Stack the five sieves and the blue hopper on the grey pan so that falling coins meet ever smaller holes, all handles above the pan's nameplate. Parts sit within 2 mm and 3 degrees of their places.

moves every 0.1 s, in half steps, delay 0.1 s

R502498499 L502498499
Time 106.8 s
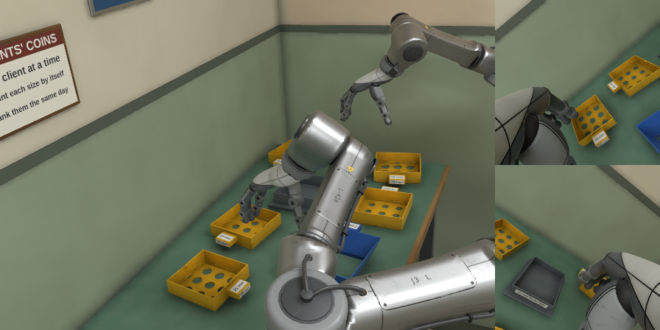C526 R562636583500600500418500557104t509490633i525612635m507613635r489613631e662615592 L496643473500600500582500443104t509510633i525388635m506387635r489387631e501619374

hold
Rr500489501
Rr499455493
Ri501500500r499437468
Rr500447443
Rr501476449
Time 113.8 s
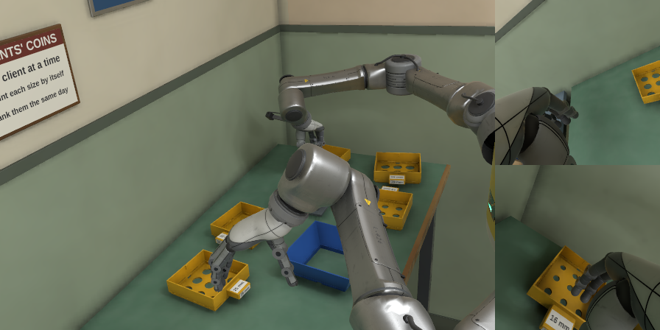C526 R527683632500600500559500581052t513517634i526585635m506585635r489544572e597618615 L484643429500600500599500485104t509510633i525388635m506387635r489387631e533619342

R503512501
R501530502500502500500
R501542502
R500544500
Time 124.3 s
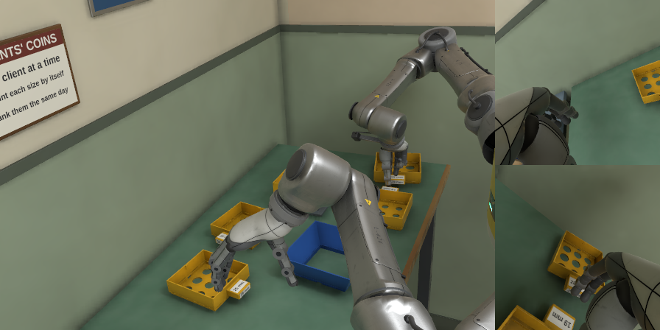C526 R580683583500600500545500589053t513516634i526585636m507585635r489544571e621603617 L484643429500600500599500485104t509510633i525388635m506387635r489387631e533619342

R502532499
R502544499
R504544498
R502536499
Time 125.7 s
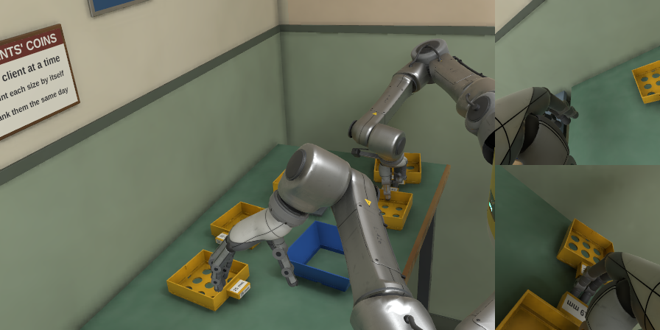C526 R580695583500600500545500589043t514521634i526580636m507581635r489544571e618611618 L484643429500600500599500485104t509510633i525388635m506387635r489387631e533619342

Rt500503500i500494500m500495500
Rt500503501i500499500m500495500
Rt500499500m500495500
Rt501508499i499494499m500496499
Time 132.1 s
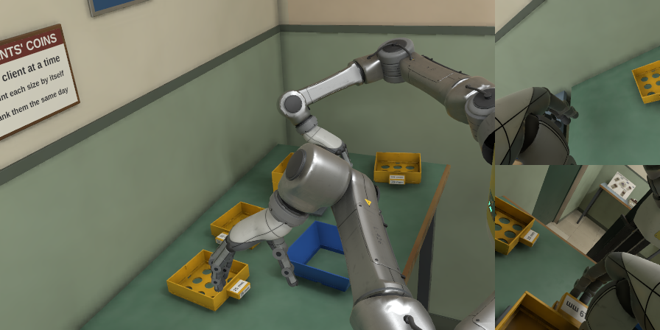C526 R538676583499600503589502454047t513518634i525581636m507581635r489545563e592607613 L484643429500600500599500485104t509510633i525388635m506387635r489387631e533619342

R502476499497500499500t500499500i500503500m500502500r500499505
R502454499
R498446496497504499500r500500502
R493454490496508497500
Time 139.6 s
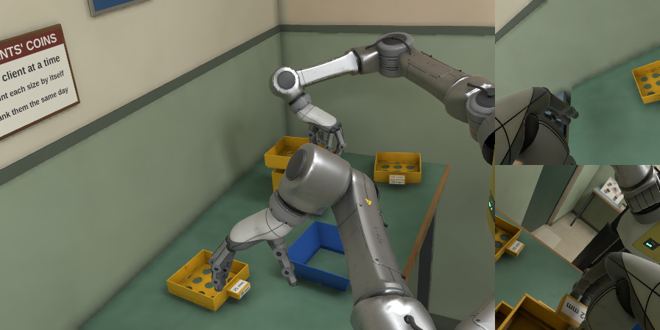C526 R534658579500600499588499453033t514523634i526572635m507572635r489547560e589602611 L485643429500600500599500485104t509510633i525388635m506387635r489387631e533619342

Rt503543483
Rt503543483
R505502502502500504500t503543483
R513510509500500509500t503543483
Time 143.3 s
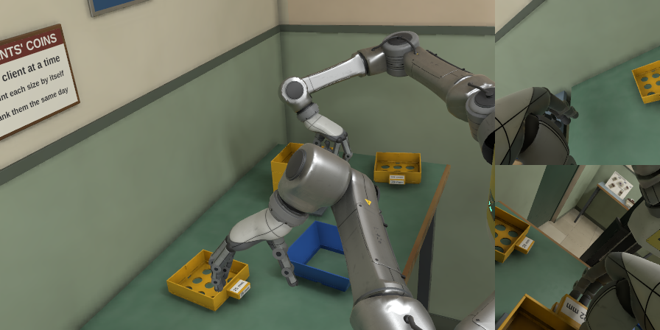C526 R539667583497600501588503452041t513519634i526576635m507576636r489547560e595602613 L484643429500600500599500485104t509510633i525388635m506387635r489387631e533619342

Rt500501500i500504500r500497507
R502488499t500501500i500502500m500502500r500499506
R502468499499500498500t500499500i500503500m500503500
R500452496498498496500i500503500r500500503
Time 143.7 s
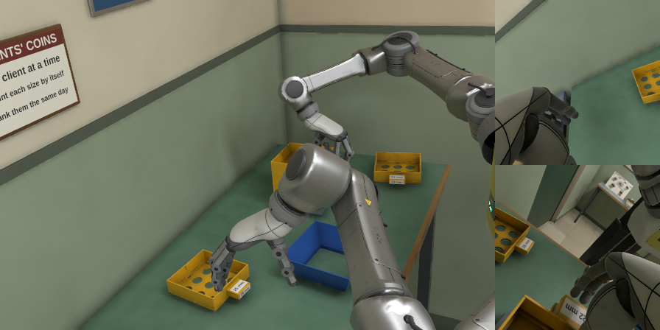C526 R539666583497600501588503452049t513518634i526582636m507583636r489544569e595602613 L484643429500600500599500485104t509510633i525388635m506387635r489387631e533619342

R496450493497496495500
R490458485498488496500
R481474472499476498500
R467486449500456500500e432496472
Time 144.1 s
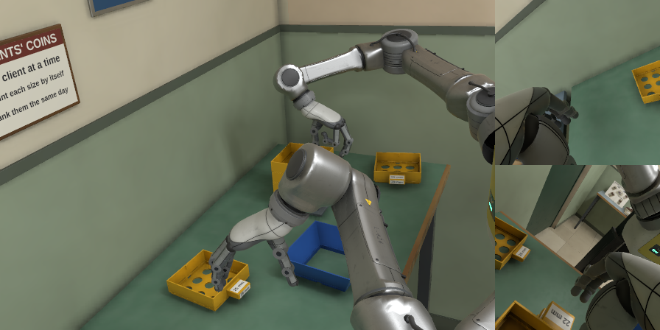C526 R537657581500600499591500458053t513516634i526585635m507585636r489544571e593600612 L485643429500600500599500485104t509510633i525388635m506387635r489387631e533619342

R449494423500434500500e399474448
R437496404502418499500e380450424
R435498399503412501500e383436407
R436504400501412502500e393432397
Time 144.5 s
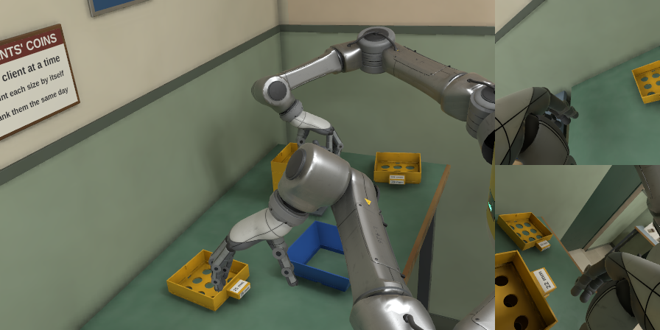C526 R526656566501600500600499506053t513516634i526585635m507585636r489544571e574595603 L484643429500600500599500485104t509510633i525388635m506387635r489387631e533619342

R436516402499414503500e404434387
R437524404499414503500e414440380
R438532406501414502500e421466385
R436532405501414502500e430494399
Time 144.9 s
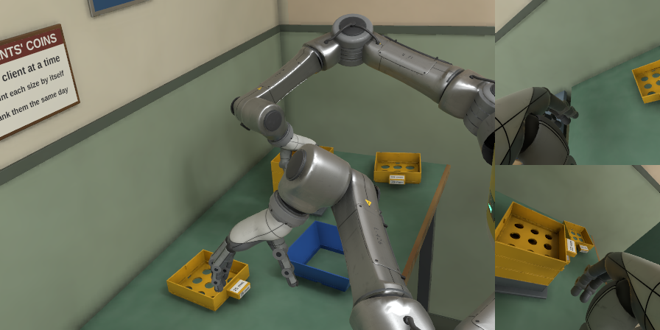C526 R511660546501600500577500564053t513516634i526585635m507585636r489544571e554581580 L484643429500600500599500485104t509510633i525388635m506387635r489387631e533619342

R436536405498414501500e439510408
R435538403496412502500e449514414
R435536403497414504500e457512416
R436534402497414504500
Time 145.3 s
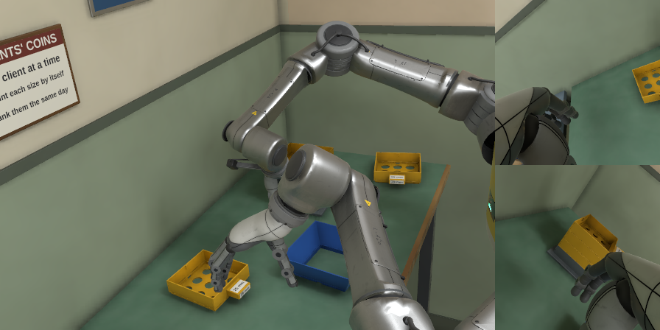C526 R497668526502600500525499597053t513516634i526585635m507585636r489544571e541581561 L484643428500600500599500485104t509510633i525388635m506387635r489387631e533619342

R436534402497414504500
R436536405497412504500e474530448
R436538405497412504500e476536458
R438536410496418502500
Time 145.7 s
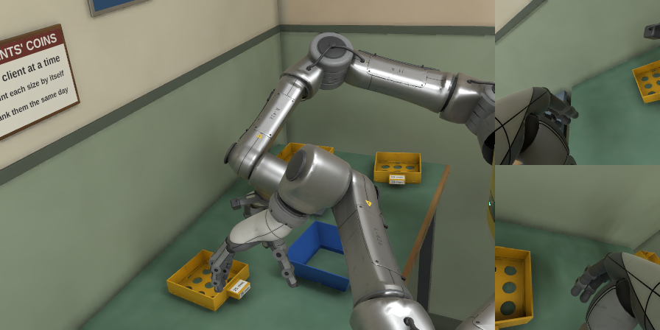C526 R483675506502600501463500593053t513516634i526585635m507585636r489544571e534584546 L484643428500600500599500485104t509510633i525388635m506387635r489387631e533619342

R445532418496426502500
R455524433496438505500
R466516452496454505500
R480510470495470503500
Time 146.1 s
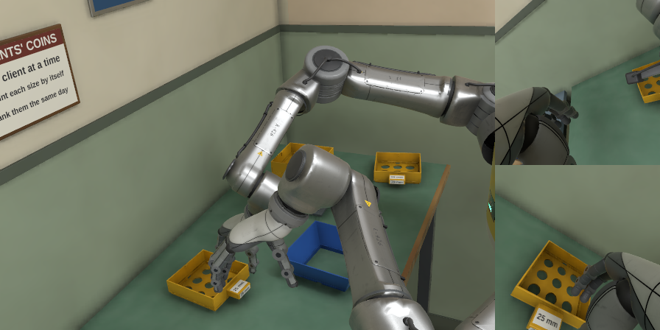C526 R471682490501600502423500564053t513516634i526585635m507585636r489544571e531589539 L484643428500600500599500485104t509510633i525388635m506387635r489387631e533618342

R493506486
hold
hold
R502498504
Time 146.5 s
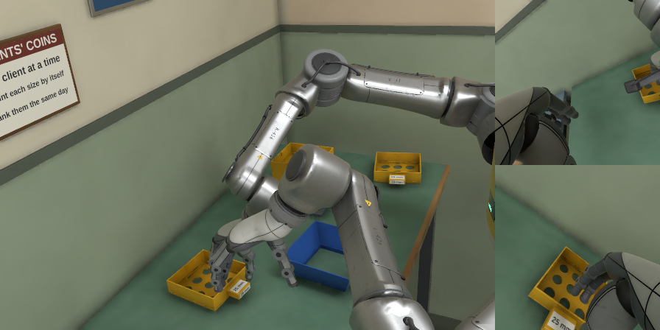C526 R469683487501600500417500556053t513516634i526585635m507585636r489544571e530591538 L484643428500600500599500485104t509510633i525388635m506387635r489387631e533618342

hold
hold
R503498505
hold
hold
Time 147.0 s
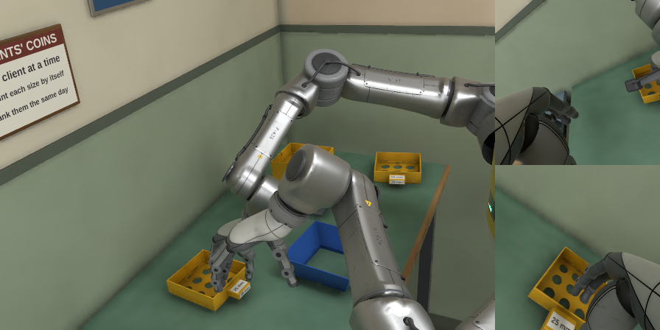C526 R469683487500600500417501556053t513516634i526585635m507585636r489544571e530591539 L484643428500600500599500485104t509510633i525388635m506387635r489387631e533618342

hold
R501514502
R501532502
R504544503
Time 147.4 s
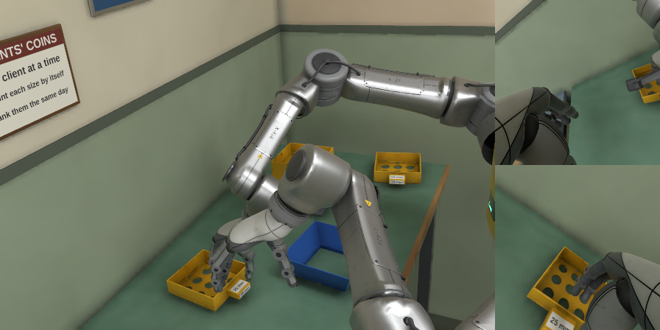C526 R469684488500600500418501557053t513516634i526585635m507585636r489544571e530592539 L484643428500600500599500485104t509510633i525388635m506387635r489387631e533618342

R504544503
R503536501
R503526501
hold
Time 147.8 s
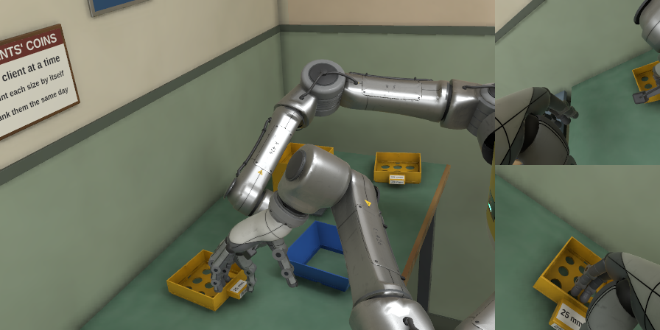C526 R469693488501600500418501557053t513516634i526585635m507585636r489544571e529597538 L484643428500600500599500485104t509510633i525388635m506387635r489387631e533618342

hold
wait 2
Rt500502500i500498500m500498500
Rt501506500i500495500m500494500
Rt501505500i500495500
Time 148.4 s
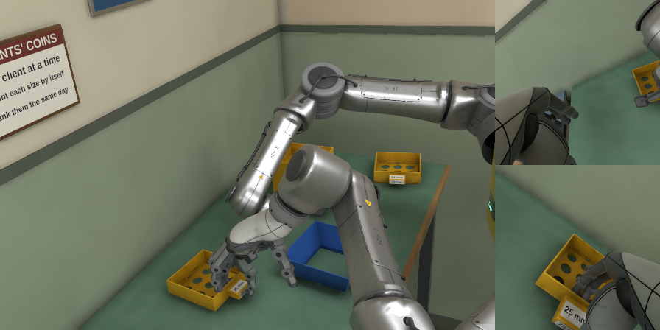C526 R469695488500600500418501557052t513517634i526584636m507585636r489544571e528598538 L484643428500600500599500485104t509510633i525388635m506387635r489387631e533618342

Rt501504500i500495500m500494500
Rt501503500i500495500m500494500
Rt500503500i500495500m500494500
Rt501503501i500495500m500494500
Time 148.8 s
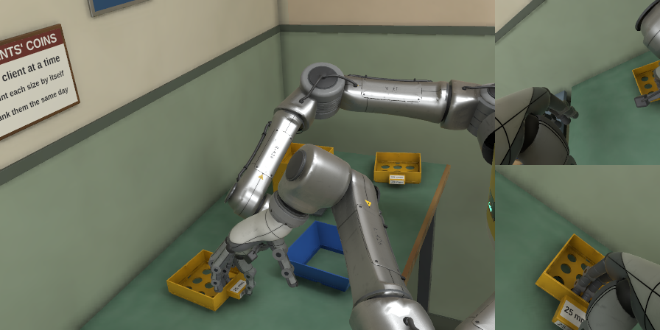C526 R469695488500600500418501557039t514522634i526578636m507577636r489544571e528598538 L484643428500600500599500485104t509510633i525388635m506387635r489387631e533618342

R503500501t500499500i500494500m500499499
Rt500507499i499496499m500495498
Rt502525493i498490497m499488495r500500498
Rt504540486i498483494m499482492r500500497
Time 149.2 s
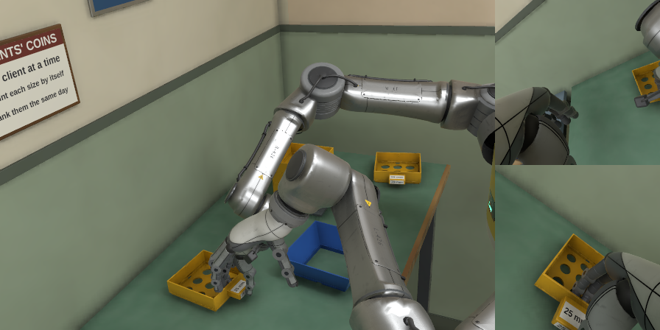C526 R469695488500600500418501557036t514522634i526573636m507574635r489544571e528599538 L484643428500600500599500485104t509510633i525388635m506387635r489387631e533618342

Rt505544483i498480493m499480491r500500497
R502494504t505543483i498479493m499479491r500500497
R502480504t505543483r500500497
R504464507t505542483r500500497
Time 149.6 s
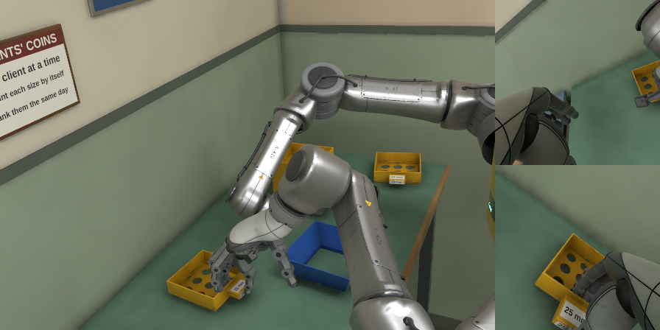C526 R469694488500600500418501557033t514524634i526573635m507573635r489544567e529598538 L484643428500600500599500485104t509510633i525388635m506387635r489387631e533618342

R511454517t505542483m499478491r500501497
R520452530500502500500t505542483r500501497
R532444553500506500500t505542483r500501497
R543436575500508500500t505542483r500501497
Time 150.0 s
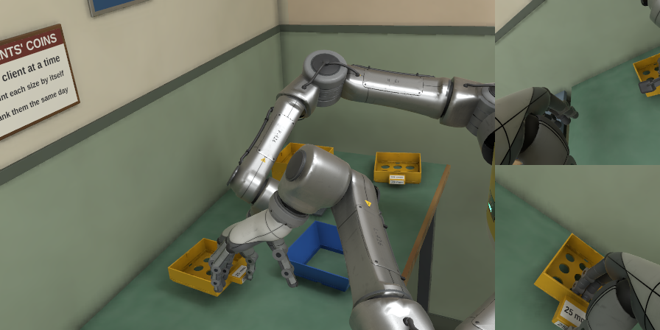C526 R472685492500600499418501557033t514525634i527573635m508574635r489545563e531593542 L484643428500600500599500485104t509510633i525388635m506387635r489387631e533618342

R545436580500508500500t505542483
R541444571502506499500t505542483r500501498
R531458552502504499500t505542483r500501499
R521470536502504499500t505542483
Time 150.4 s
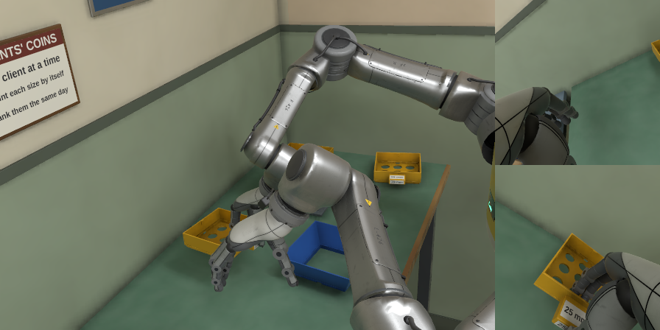C526 R480673507500600499421500561033t514525634i527573635m508574635r489546560e538582556 L485643429500600500599500485104t509510633i525388635m506387635r489387631e533618342

R510484520t505542483
Rt505542483
R504498503t505542483
Rt505542483
Rt505542483 B500499501
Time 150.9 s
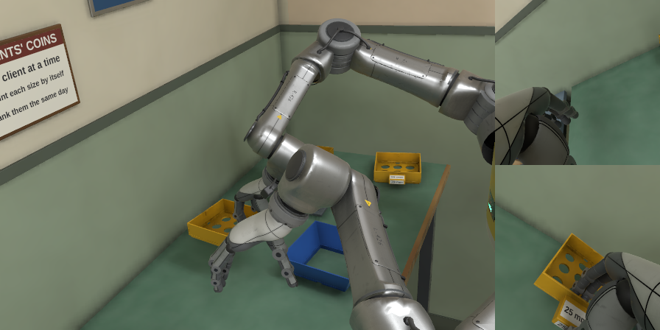C526 R482671510500600500422500562033t514525634i527573635m508574635r489546560e542579561 L484643428500600500599500485104t509510633i525388635m506387635r489387631e533619342

Rt505542483 B496496504
Rt505542483 B490488510
R505496502t505542483 B483479516
Rt505542483 B477470523
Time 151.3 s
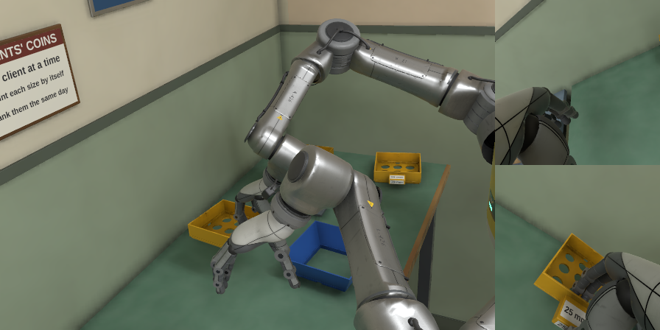C526 R483671510501600500421501561033t514525634i527573635m508574635r489546560e542579561 L486643428501600500599499487104t509510633i525388635m506387635r489387631e537618342

Rt505542483 B471463529
Rt505542483 B466456535
Rt505542483 B462451539
Rt505542483 B459447541
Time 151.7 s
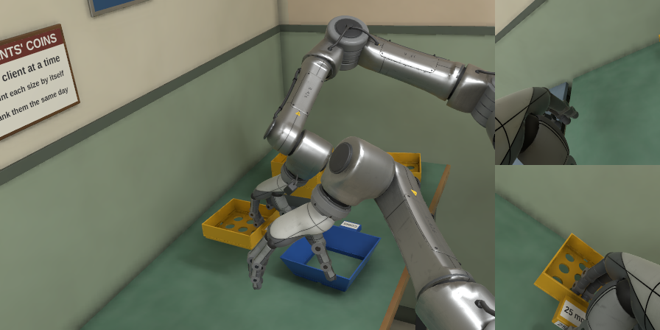C526 R493671511501600500416501555033t514525634i527573635m508574635r489546560e548579567 L503643430500600500600500494104t509510633i525388635m506387635r489387631e559618348

Rt505542483 B458445542
Rt505542483 B458444543
Rt505542483 B459446543
Rt506542483 B460448541
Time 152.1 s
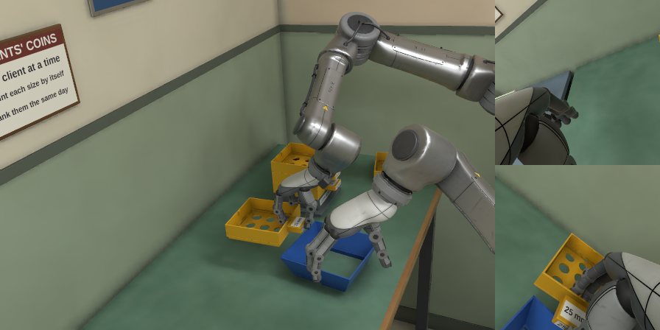C526 R508671513500600500410500544033t514525634i527573635m508574635r489546560e556579575 L528643434500600500600500507104t509510633i525388635m506387635r489387631e594618360

Rt506542483 B464453537
Rt506542483 B468458533
Rt506542483 B473465528
Rt506542483 B478473521
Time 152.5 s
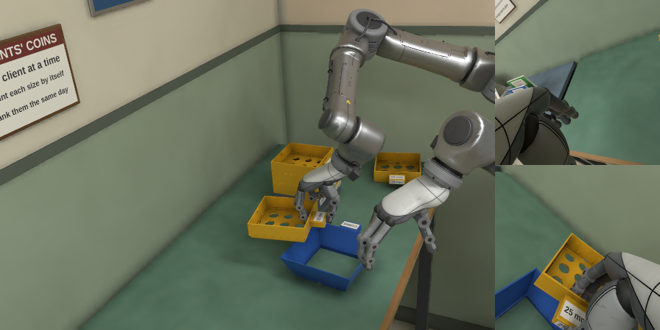C526 R521671517500600500406500534033t514525634i527573635m508574635r489546560e561579583 L549643440500600500598500518104t509510633i525388635m506387635r489387631e623619374

Rt506542483 B485482514
Rt506542483 B493491507
Rt506542483
Rt506542483
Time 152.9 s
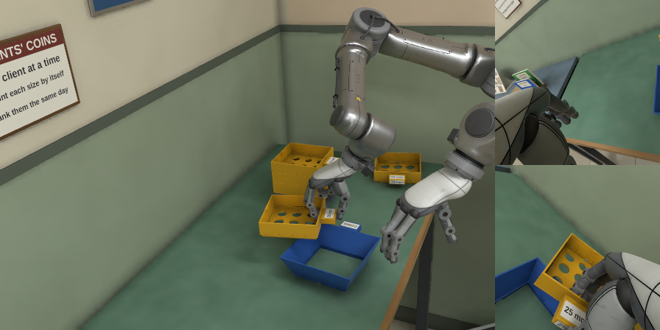C526 R526671519500600500405500530033t514525634i527573635m508574635r489546560e563579587 L558642444500600500598500522104t509510633i525388635m506387635r489387631e634619380

Rt506542483
Rt506542483
Rt506542483
Rt506542483
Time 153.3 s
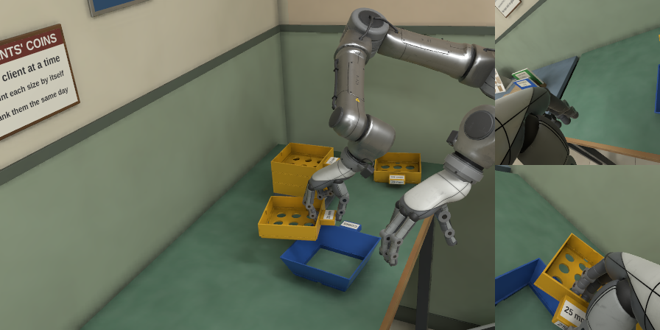C526 R526671519501600500405501530033t514525634i527573635m508574635r489546560e563579587 L557643443500600500598500522104t509510633i525388635m506387635r489387631e634618380

Rt506542483
Rt506542483
Rt506542483
Rt506542483
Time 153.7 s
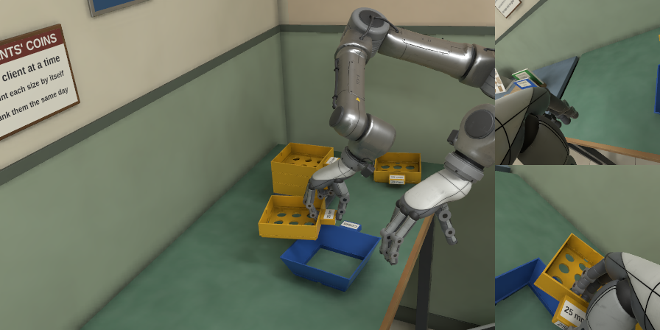C526 R526671519501600500405501530033t514525634i527573635m508574635r489546560e563579587 L558643443500600500598500522104t509510633i525388635m506387635r489387631e634619380

R504492507t506542483
R506480524500502500500t506542483
R508462546500504500500t506542483
R510444569499506503500t506542483
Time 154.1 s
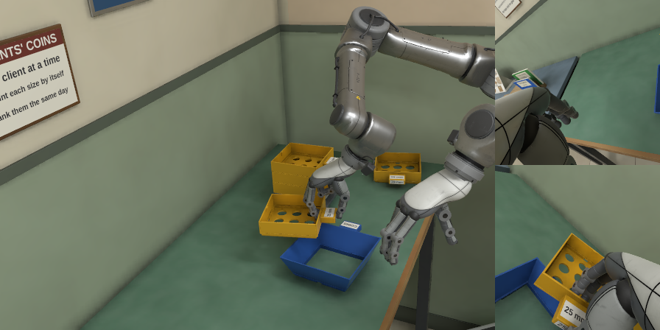C526 R526669520501600500405501530033t514525634i527573635m508574636r489546560e564578589 L558643443500600500598500522104t509510633i525388635m506387635r489387631e634618380

R514432585499506503500t506542483
R516426597500508500500t507542483
R516430602502508499500t507542483
R517452608502510499500t507542483
